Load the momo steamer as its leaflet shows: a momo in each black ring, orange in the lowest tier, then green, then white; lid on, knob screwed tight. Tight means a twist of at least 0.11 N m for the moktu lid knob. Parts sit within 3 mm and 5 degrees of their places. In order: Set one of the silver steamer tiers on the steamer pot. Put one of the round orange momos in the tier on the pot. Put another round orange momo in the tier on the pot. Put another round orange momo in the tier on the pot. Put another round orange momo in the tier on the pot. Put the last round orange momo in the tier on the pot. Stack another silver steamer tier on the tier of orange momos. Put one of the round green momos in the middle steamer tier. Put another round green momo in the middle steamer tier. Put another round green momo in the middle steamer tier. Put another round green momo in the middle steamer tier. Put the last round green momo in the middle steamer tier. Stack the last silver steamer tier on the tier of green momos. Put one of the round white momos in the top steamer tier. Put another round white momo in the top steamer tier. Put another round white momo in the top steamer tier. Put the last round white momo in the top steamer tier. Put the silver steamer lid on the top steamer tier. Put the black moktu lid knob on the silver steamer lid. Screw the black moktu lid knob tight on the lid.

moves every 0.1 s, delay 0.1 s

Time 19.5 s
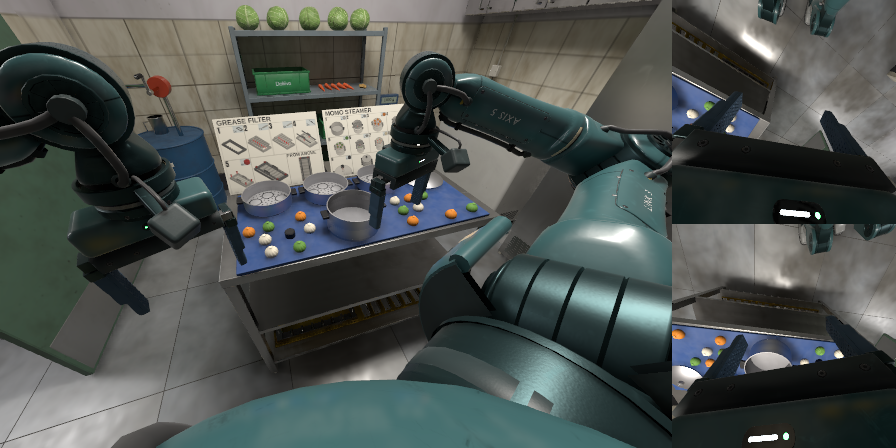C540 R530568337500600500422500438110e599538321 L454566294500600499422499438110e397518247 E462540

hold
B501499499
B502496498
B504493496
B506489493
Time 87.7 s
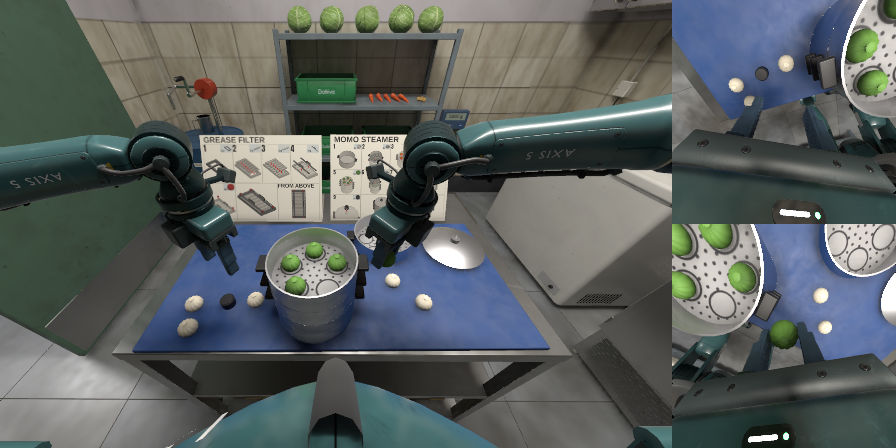C540 R521581321490599510574500568036e598515295 L444586319501600500586499449056e380532279 E500540

R453493487500505500500 L456525507500498501500
R454508488500505500500e455493514 L459529506501497501500
R467524491500504501500e466502512 L464533505
R483533495e480511510 L470537504500498500500
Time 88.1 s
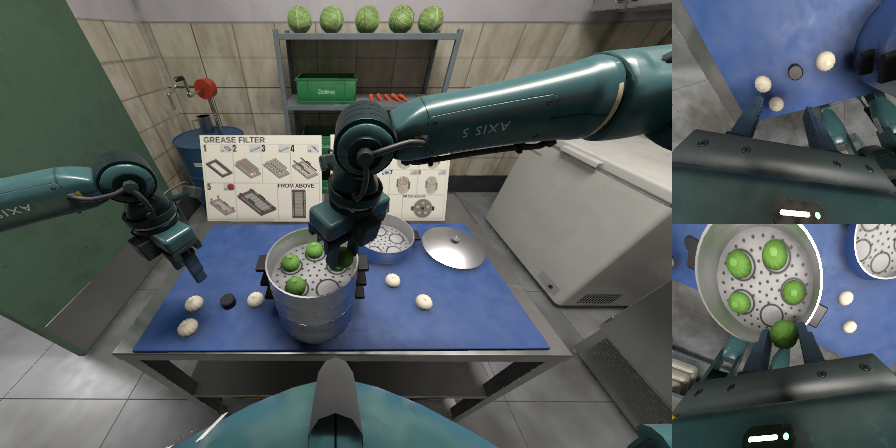C540 R501577316492599511579499562036e579509301 L424597322500600500588500452056e373538267 E500540

R494532498e490513508 L480537503
R498524499 L489535502
R500513500500500500500 L495528501
R500505500 L499520500
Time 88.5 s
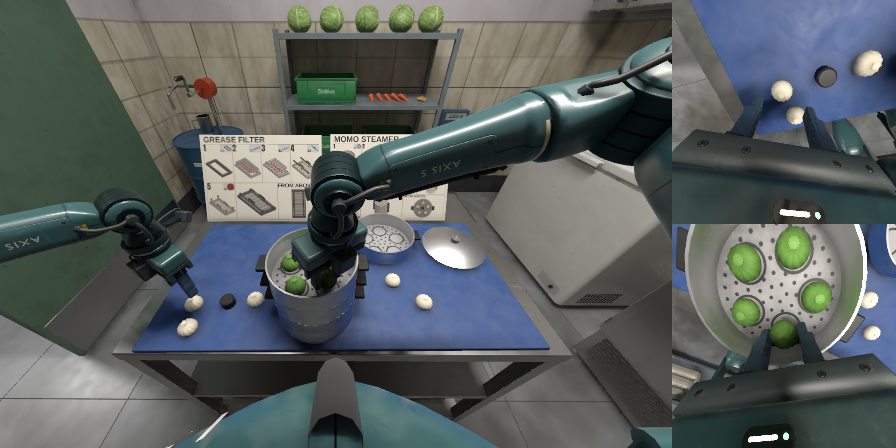C540 R496590315491599511580500560036e572513305 L415613323500600500589500454056e372542264 E500540

R500501500 L500511500
L500503500
hold
hold
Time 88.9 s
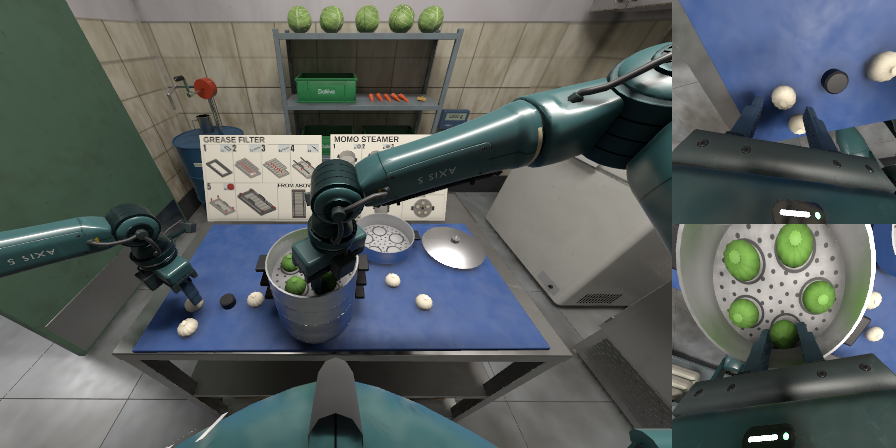C540 R496591315492599511580500560036e572514305 L414619323500600500589500454056e372544265 E500540

R501504500
R502507500
R501508499
R500507499500500500516
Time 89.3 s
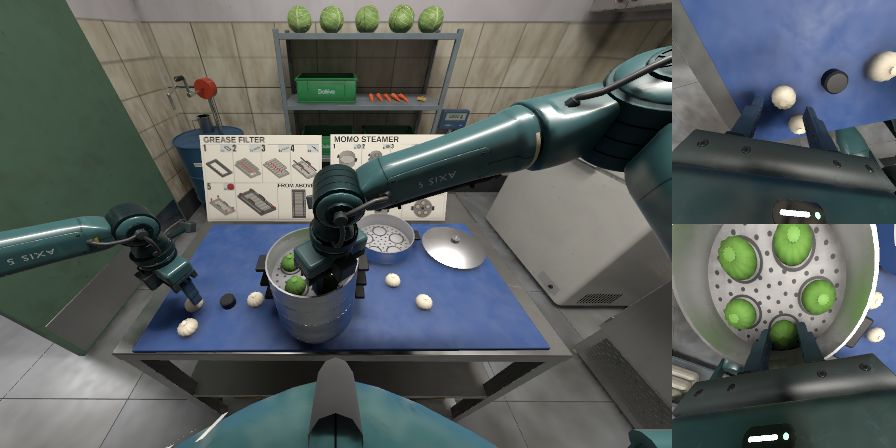C540 R496593315492599511580500560036e572515306 L414619323500600500589500454056e372544265 E500540

R500505500
hold
hold
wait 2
R500487500
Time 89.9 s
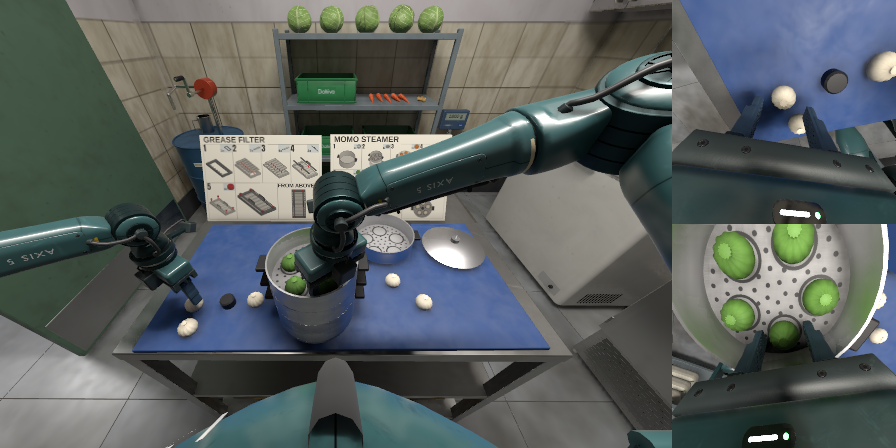C540 R496595314492599511580500560052e572516306 L414619323500600500589500454056e372544265 E500540

R502473502500501500500
R508464508499505500500
R517463515498509500500
R527475525497514501500
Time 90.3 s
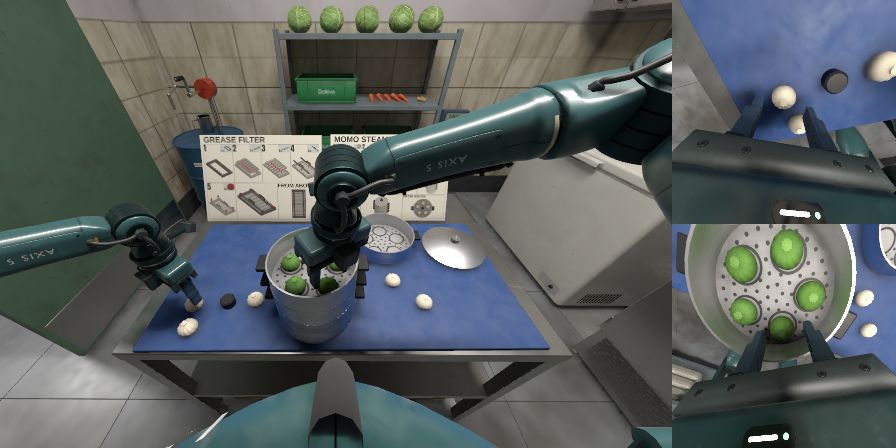C540 R498585316492599511582500557052e575512304 L414619323500600500589500454056e372544265 E500540

R535490532497519501497
R540502535496522500500
R540509535496522499500e519507495
R539515535497521499500e516508496
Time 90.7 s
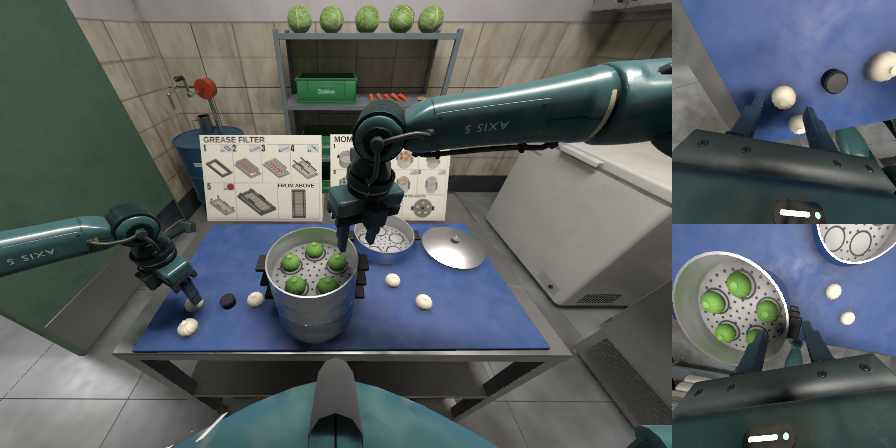C540 R514579331494600507596504529049e588513300 L414619323500600500589500454056e372544265 E500540

R538517534498521499500
R538519533498521499500
R537521533498520499500
R536523532498520499500
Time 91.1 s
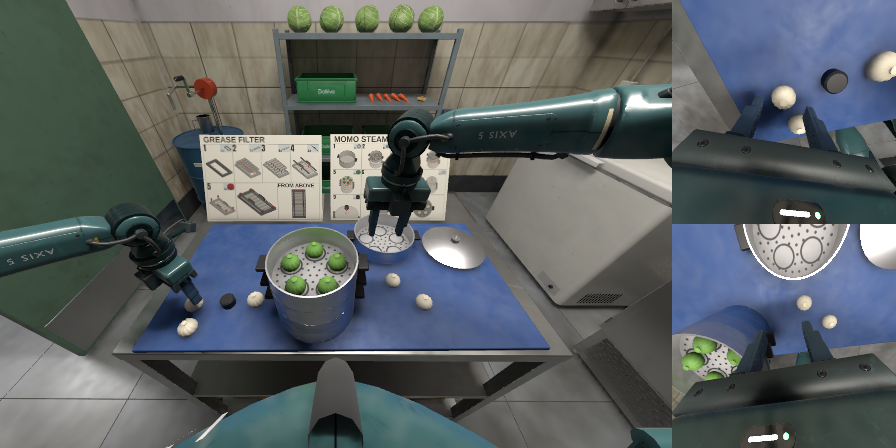C540 R529585344496600505600504501049e592517299 L414618323500600500589500454056e372544265 E500540

R535524531498520499500
R535526531498519499500
R534527530498518499500
R529528525499516498500
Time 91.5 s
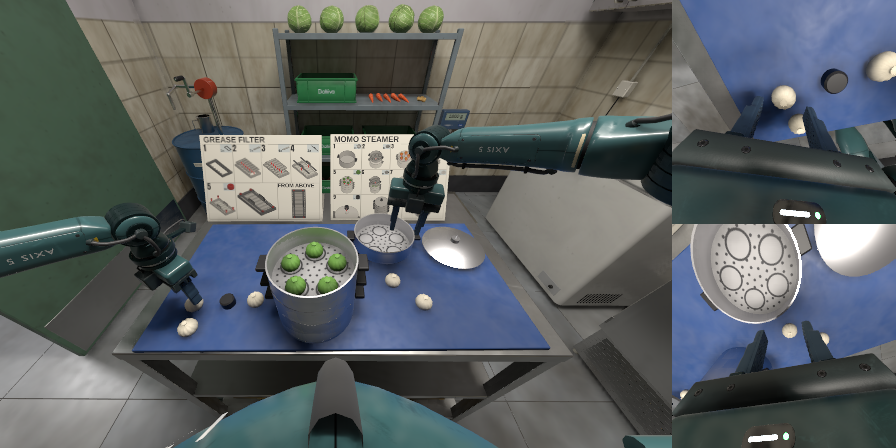C540 R545596358498600502596502471049e593525301 L414618323500600500589500454056e372544265 E500540

R523528520499513498500
R514525513500508499500
R507520507500504500500
R502512503
